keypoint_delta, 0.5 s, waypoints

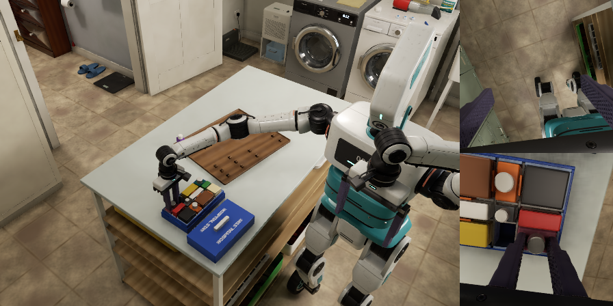R -215 1192 1039, 0 100 0, -60 0 -80, 33. L 344 776 615, 0 100 0, -67 0 74, 128. Base. Camera 1259, 1 66 75, 100 -1 0

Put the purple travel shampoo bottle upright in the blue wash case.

R502459524500500505493500499 L500500500
